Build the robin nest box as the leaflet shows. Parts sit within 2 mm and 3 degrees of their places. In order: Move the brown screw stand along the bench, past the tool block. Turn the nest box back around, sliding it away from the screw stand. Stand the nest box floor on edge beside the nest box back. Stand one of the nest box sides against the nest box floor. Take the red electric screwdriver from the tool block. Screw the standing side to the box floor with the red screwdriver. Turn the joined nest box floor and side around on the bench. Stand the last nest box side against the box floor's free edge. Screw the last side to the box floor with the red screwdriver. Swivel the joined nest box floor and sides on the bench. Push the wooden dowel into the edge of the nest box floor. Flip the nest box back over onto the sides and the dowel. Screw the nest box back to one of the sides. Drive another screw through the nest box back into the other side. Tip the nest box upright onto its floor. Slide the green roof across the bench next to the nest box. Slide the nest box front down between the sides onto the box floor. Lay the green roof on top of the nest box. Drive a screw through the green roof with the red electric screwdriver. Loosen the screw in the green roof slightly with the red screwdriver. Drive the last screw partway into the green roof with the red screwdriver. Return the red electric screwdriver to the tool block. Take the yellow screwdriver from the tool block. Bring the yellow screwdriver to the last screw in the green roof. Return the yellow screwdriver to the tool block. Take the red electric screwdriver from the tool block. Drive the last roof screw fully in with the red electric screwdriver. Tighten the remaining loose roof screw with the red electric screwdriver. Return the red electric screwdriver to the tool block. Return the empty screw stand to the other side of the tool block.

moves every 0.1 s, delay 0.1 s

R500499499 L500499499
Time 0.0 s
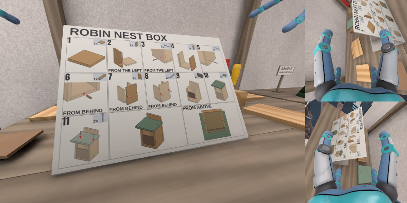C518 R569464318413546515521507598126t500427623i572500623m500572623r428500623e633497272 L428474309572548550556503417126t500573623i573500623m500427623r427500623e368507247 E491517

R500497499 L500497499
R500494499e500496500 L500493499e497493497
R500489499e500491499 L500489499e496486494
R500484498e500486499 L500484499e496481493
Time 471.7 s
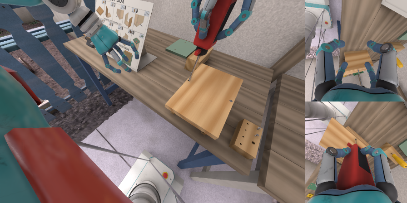C555 R531525312499600501571500571034t500476622i522500622m500523622r474500622e578466257 L477559333551586501475514596070t500542623i542500623m500458623r458500623e382497313 E535555

hold
R500511500
R499512500
hold
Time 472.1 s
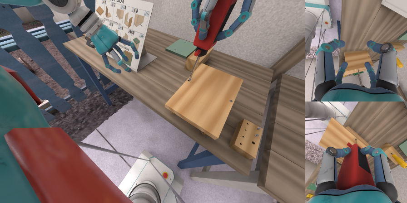C555 R531525313499600501571500571034t500476622i522500622m500523622r474500622e578466257 L477559333551586501475514596070t500542623i542500623m500458623r458500623e382497313 E535555

hold
hold
R500511500
R500512499
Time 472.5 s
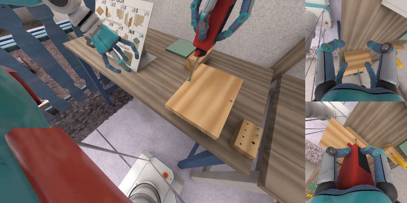C555 R531526313499600500571500571034t500475622i522500622m500523622r474500622e578466257 L477559333551586501475514596070t500542623i542500623m500458623r458500623e382497313 E535555

hold
hold
hold
R500512500
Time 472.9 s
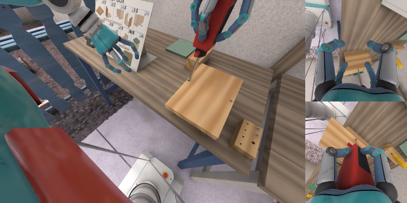C555 R531526312499600501571500571034t500476622i522500622m500523622r474500622e578467257 L477559333551586501475514596070t500542623i542500623m500458623r458500623e382497313 E535555

hold
hold
hold
R499512500
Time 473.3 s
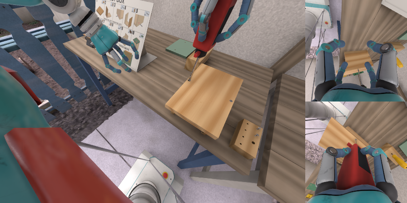C555 R532526313499600500571501571034t500475622i522500622m500523622r474500622e578467257 L477559333551586501475514596070t500542623i542500623m500458623r458500623e382497313 E535555

hold
hold
hold
hold
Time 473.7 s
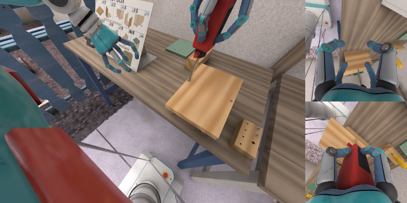C555 R531526313499600500571500571034t500475622i522500622m500523622r474500622e578467257 L477559333551586501475514596070t500542623i542500623m500458623r458500623e382497313 E535555

R500512499
hold
hold
hold
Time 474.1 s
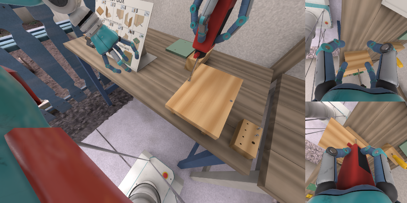C555 R531527312499600501571500571034t500476622i522500622m500523622r474500622e578467257 L477559333551586501475514596070t500542623i542500623m500458623r458500623e382497313 E535555

hold
R500512500
hold
hold
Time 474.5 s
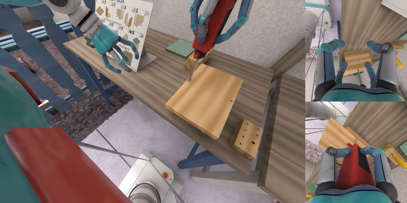C555 R531527313499600501570500571034t500475622i522500622m500523622r474500622e578467257 L477559333551586501475514596070t500542623i542500623m500458623r458500623e382497313 E535555

hold
hold
R499512500
hold
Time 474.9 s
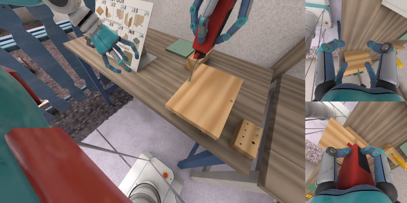C555 R531527313499600500570501571034t500475622i522500622m500523622r474500622e578467257 L477559333551586501475514596070t500542623i542500623m500458623r458500623e382497313 E535555

hold
hold
R500512499
hold
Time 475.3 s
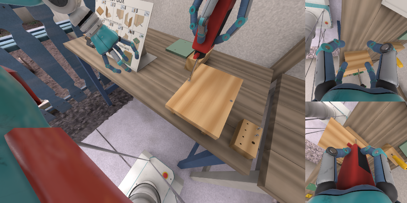C555 R531527313499600500570500571034t500476622i522500622m500523622r474500622e578467257 L477559333551586501475514596070t500542623i542500623m500458623r458500623e382497313 E535555

hold
R500512500
hold
hold
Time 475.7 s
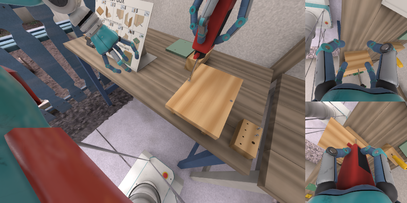C555 R531527313499600501570500572034t500475622i522500622m500523622r474500622e578467257 L477559333551586501475514596070t500542623i542500623m500458623r458500623e382497313 E535555

hold
hold
hold
hold
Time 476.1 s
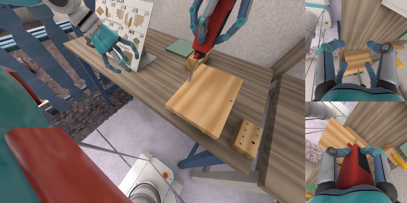C555 R531527313499600501570500572034t500475622i522500622m500523622r474500622e578467257 L477559333551586501475514596070t500542623i542500623m500458623r458500623e382497313 E535555

hold
R500511500
hold
R500512500
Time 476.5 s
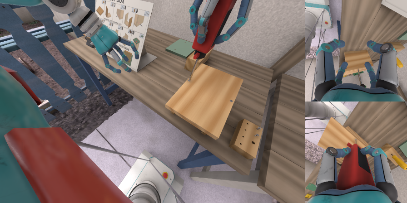C555 R531527313499600500570500572034t500475622i522500622m500523622r474500622e578467257 L477559333551586501475514596070t500542623i542500623m500458623r458500623e382497313 E535555

hold
hold
hold
hold
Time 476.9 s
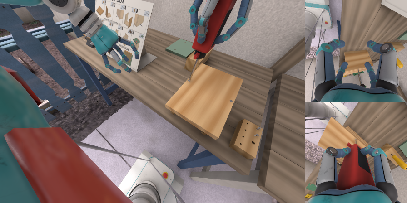C555 R531527313499600501570500572034t500475622i522500622m500523622r474500622e578467257 L477559333551586501475514596070t500542623i542500623m500458623r458500623e382497313 E535555

R500509500
R500507500
R500504500
R499501499
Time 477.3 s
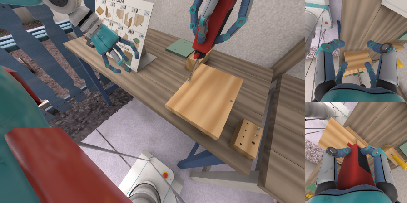C556 R531527312499600500570501571034t500475622i522500622m500523622r474500622e578467256 L477559333551586501475514596070t500542623i542500623m500458623r458500623e382497313 E535555

R499498499
R499494499
R499488499
R499482499
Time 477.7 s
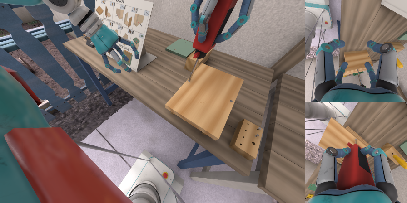C556 R531525312498600500571501570035t500475622i522500622m500523622r474500622e578466256 L477559333551586500475515596070t500542623i542500623m500458623r458500623e382497312 E535555

R499481499
R499482499
R499488499
hold
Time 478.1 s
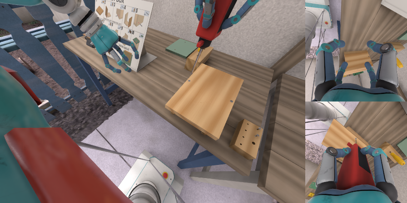C556 R531519312498600500572501570035t500475622i522500622m500523622r474500622e579463256 L477559333551586501475514596070t500542623i542500623m500458623r458500623e382497312 E535555

hold
R503496496 L501499496500499498500t500496500i496500500m500504500r504500500
R507493491 L502500492499498496500t500495500i495500500m500505500r505500500
R513491483 L504500486498497493500t500495500i495500500m500505500r505500500
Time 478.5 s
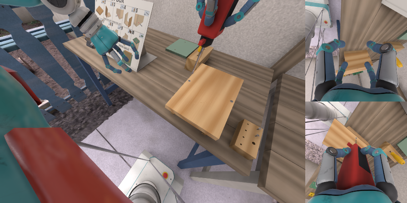C556 R533518310498600500572501570035t500475622i522500622m500523622r474500622e581462255 L478559331554584501474516595065t500539623i540500623m500461623r460500623e381497311 E535555

R518491477 L507500482497497490500t500496500i495500500m500505500r505500500
R523491470 L509502477496496487500t500494499i493500499m500507499r507500499
R526492464 L510503473495494485500t500484495i478500493m500522493r522500493
R529494460 L510502470495494484500t500500499i499500500m500501500r501500500
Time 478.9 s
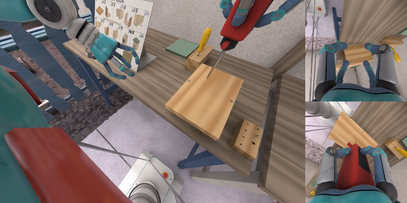C556 R542515298498600501572501570034t500475622i522500622m500523622r474500622e595461247 L482560322568573500472527592046t500530622i530500622m500470622r470500622e378502303 E535555

R530497459 L511502470495494484500t500505501m500495502
R530498460 L511502470495494484500
R530499460 L511503471495494484500t500503501
R530499460 L511503471495494484500m500498500
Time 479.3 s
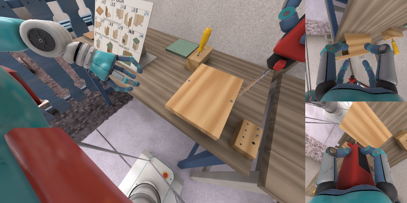C556 R555515281498600501572501570034t500475622i522500622m500523622r474500622e610460233 L487561310583555501471541587055t500535623i533500623m500466623r466500623e375510291 E535555

R529500460 L512503470495494484500
R529500460 L513503471495494484500
R528499462 L515503473495494484500
R525499467 L518503475495494484500
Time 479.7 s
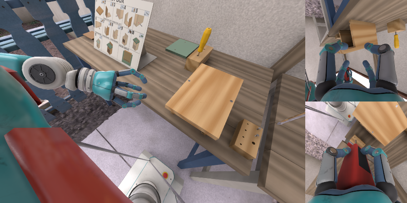C556 R566515266498600501572501570034t500475622i522500622m500523622r474500622e619460219 L492562299593537505474552581056t500535623i534500623m500466623r466500623e376514285 E535555

R521499473 L520503477495493484500
R515498481 L521503479495493484500e520518508
R509498487 L521503480495494484500e523519506
L519503483496495486500e522519500
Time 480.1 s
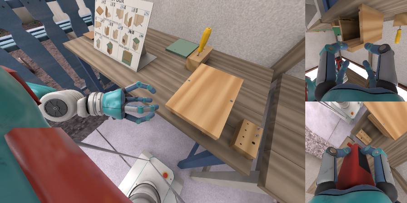C556 R574516255498600501571501570034t500475622i522500622m500523622r474500622e626459203 L501563289598513514481565573056t500535623i534500623m500466623r466500623e385523286 E535555

R501498498 L516501485496496489500
L511500489497497492500
L507500492498498495500
R499498500
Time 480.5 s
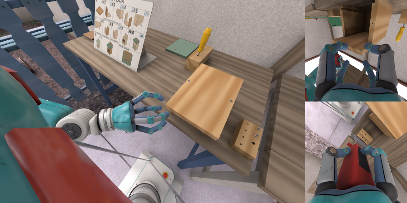C556 R574516255498600501572501570034t500475622i522500622m500523622r474500622e626459202 L506564284598501518486570570056t500535623i534500623m500466623r466500623e390528284 E535555

L501499499500500499500
hold
hold
hold
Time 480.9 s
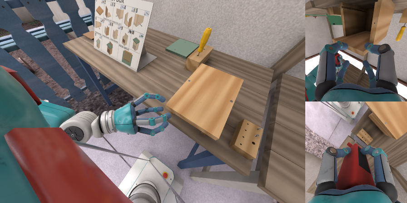C556 R574516255498600500572501570034t500475622i522500622m500523622r474500622e626459202 L507564283598500518487571569056t500535623i534500623m500466623r466500623e391529284 E535555

hold
L502499500t500496499i494500499m500506498r506500499
L506499501t500481493i473500490m500528489r527500490
L511499502500501500500t500495499i493500499m500508499r507500499
L515498502t500481493i475500489m500525489r525500489
L518498503t500508504i512500505m500487505r487500505
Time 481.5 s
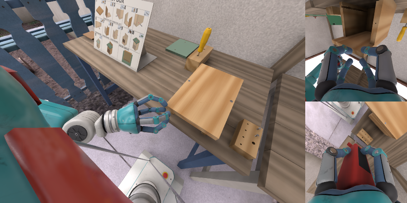C556 R574516255498600500572501570034t500475622i522500622m500523622r474500622e626459202 L511563284598500517488571570029t500524620i519500619m500481619r481500619e394531284 E535555

L520499503500501501500r484500505
L520500504t500513504r480500506
L519498503t500505501r491500502
L515499502r499500500
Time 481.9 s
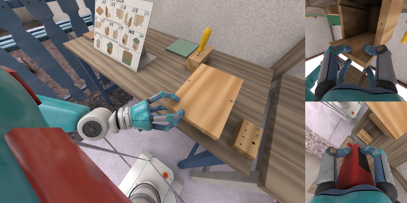C556 R574516255498600500572501570034t500475622i522500622m500523622r474500622e626459202 L519563285599500517488571570046t500531623i528500623m500471623r467500624e401535283 E535555

L511499502m500499500r503500499
L507498501i501500500
L505498501
hold
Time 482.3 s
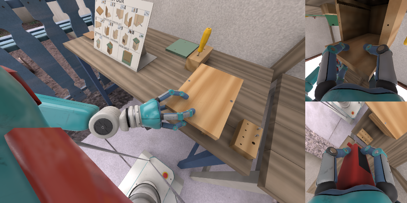C556 R574516255498600500572501570034t500475622i522500622m500523622r474500622e626459202 L523563286599501517488571570048t500531623i530500623m500469623r468500623e403536282 E535555

hold
hold
Lt500495500i494500500m500505500r505500500
hold
Lt500495500m500505500r505500500
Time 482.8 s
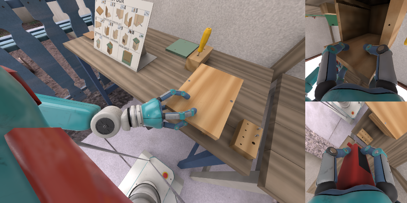C556 R574516255498600500572501570034t500475622i522500622m500523622r474500622e626459202 L524563286599501517488571570044t500529623i528500623m500471623r471500623e404537282 E535555

Lt500495500i494500500m500505500r505500500
Lt500495500i494500500m500505500r505500500
Lt500495500i494500500m500505500r505500500
Lt500495500i494500500m500505500r505500500
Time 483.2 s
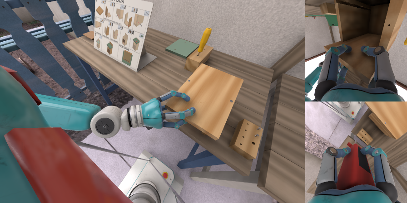C556 R574516255498600500572501570034t500475622i522500622m500523622r474500622e626459202 L524563286599501517488571570032t500523623i522500624m500477623r477500623e404537282 E535555

Lt500495500i494500500m500505500r505500500
Lt500495500i494500500m500505500r505500500
Lt500495500i499500499m500505500r505500500
Lt500492496i486500493m500512494r512500494
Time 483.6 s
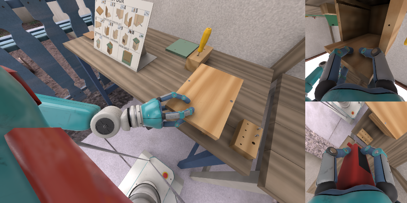C556 R574516255498600500572501570034t500475622i522500622m500523622r474500622e626459202 L524563286599501517488571570023t500517624i518500624m500481624r481500624e404537282 E535555

Lt500476484i465500473m500534475r533500475
L500499499t500465469i454500450m500545452r544500453
Lt500465467i455500446m500544449r544500450
Lt500470475i457500457m500542459r541500460
Lt500474480i460500464m500539466r538500467
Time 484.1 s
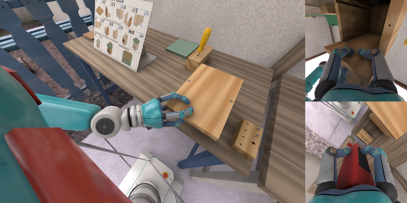C556 R574516255498600500572501570034t500475622i522500622m500523622r474500622e626459202 L524563286599500516488571570017t500514622i515500623m500484622r484500622e404537282 E535555

Lm500539465r538500466
hold
hold
L500496501499500501500
L501492502497500503500
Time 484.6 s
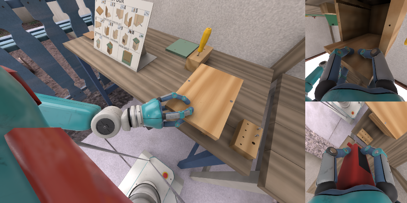C556 R574516255498600500572501570034t500475622i522500622m500523622r474500622e626459202 L524563286599500516488571570017t500514622i515500623m500484622r483500622e404537282 E535555

L504486504495499505500t500472478i459500460m500540462r540500463
L507480504493500506500t500469473i456500453m500543455r543500456
L506476504492500506500t500466469i455500446m500544448r544500449
L503476506491500507500t500465467i454500443m500545445r545500446
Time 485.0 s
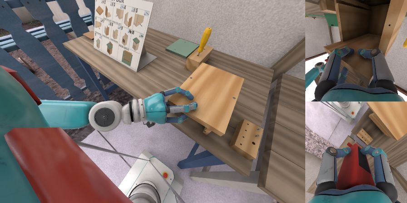C556 R574516255498600500572501570034t500475622i522500622m500523622r474500622e626459202 L527557288598508516483575564017t500514622i515500623m500484622r484500622e405540262 E535555

L501477507490500509500m500545444
L501477508489500510500t500466468
L502477508489500510500
L502478508489501510500e533503490
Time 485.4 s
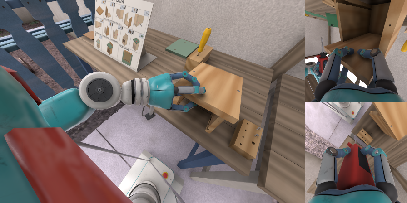C556 R574516255498600500572501570034t500475622i522500622m500523622r474500622e626459203 L528549291597521515475581553017t500514621i515500623m500484622r484500622e416541243 E535555

L501479507489501510500e531504500
L500480507489502510500e528505510
L500481507489503511500
L501482508490503511500
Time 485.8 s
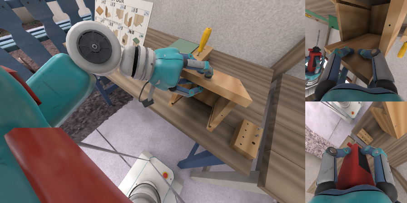C556 R574516255498600500572501570034t500475622i522500622m500523622r474500622e626459202 L528541295592538507462584539017t500514621i515500623m500484622r484500622e432544244 E535555

L501484508490504511500
L501486508490505510500
L502488508490505510500
L503489509490505511500
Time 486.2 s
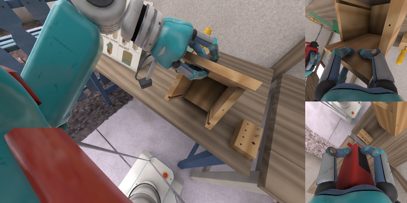C556 R574516255498600500572501570034t500475622i522500622m500523622r474500622e626459202 L529535299586551496452583529017t500514621i515500623m500484622r484500622e442545258 E535555

L504490509490506511500
L505491509491506511500
L507493509491506511500e517492540
L509494509492506511500e511490544
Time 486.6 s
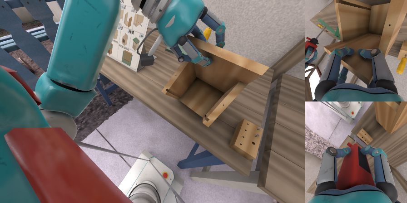C556 R574516255498600500572501570034t500475622i522500622m500523622r474500622e626459202 L531532303576562481441578521017t500514621i515500623m500484622r484500622e452542274 E535555

L512496510492506511500e510488545
L514497510492506511500e511485543
L516498510492506511500e513483540
L518500511492506511500e514480538
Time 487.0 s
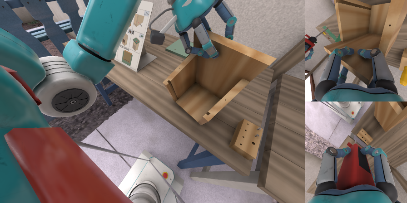C556 R574516255498600500572501570034t500475622i522500622m500523622r474500622e626459202 L537532307563570467431570518017t500514621i515500623m500484622r484500622e457536292 E535555

L521501512492505511500e516477536
L522502512493505511500e518474533
L523503512493504511500e519471531
L524505513492503511500e524470525
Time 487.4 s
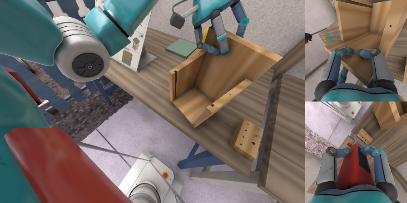C556 R574516255498600500572501570034t500475622i522500622m500523622r474500622e626459202 L545534311549575456422561517017t500514621i515500623m500484622r484500622e463528303 E535555

L523505513493502510500e528471516
L520505511494501509500e527473510
L515503508495501508500
L509502504497500506500
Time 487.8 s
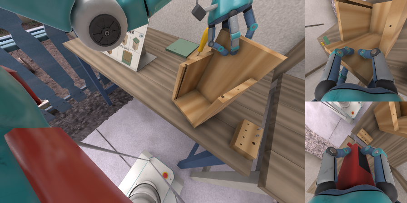C556 R574516255498600500572501570034t500475622i522500622m500523622r474500622e625459202 L556539317534577446413548514017t500514621i515500623m500484622r484500622e477513311 E535555

L504499502498500503500
Lt500467470i454499444r545499446
hold
L499497499
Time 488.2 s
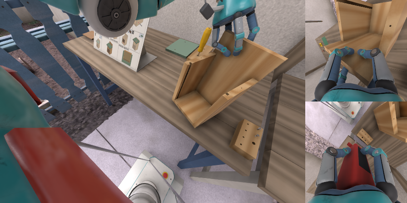C556 R574516255498600500572501570034t500475622i522500622m500523622r474500622e626459202 L558540318531577444412545513017t500514621i515500623m500484622r484500622e479511312 E535555

hold
hold
hold
L498497500
L497498500499500500500i454499444m500545443r545499445
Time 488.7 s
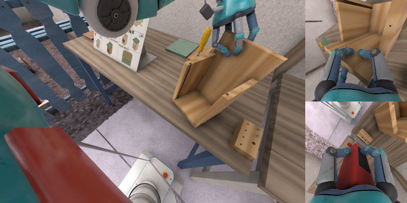C556 R574516255498600500572501570034t500475622i522500622m500523622r474500622e626459202 L558540318531577444412545513017t500514621i515500623m500484622r484500622e479511312 E535555

L497499501498500499500
L497499501498500499500
L497500500
L498501499499500500500
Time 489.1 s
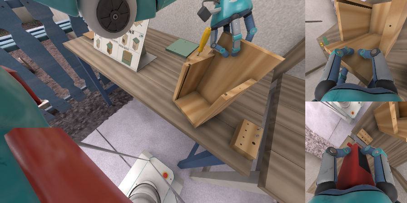C556 R574516255498600500572501570034t500475622i522500622m500523622r474500622e626459202 L557541318533576444413547513017t500514621i515500623m500484622r484500622e478512312 E535555

L498502499
L499497499500500501500
Li454499444r545499445
Li454499444r545499445
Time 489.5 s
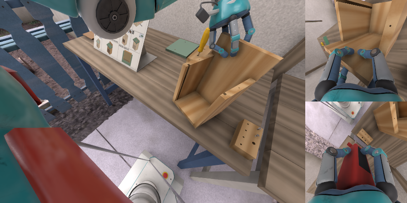C556 R574516255498600500572501570034t500475622i522500622m500523622r474500622e626459202 L557541318533576444413547512017t500514621i515500623m500484622r484500622e478512312 E535555

L499497499499500500500i454499444r545499445
Li454499444r545499445
Lt500467471i454499444r545499445
L499498498t500469475i455499451m501544450r543499452
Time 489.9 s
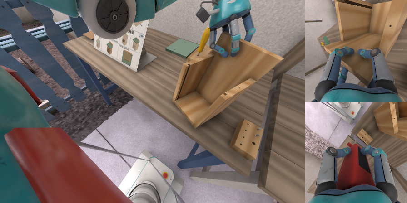C556 R574516255498600500572501570034t500475622i522500622m500523622r474500622e626459202 L557541318533575443413548512017t500514621i515500623m500484622r484500622e478512312 E535555

Lt500484491i473499483m501527482r526499483
Lt500501500i500500501m500500501r500500501
Lt500502500i502500500m500498500r498500500
Lt500502500i503500500m500497500r497500500
Lt500503499i504500499m500497499r497500499
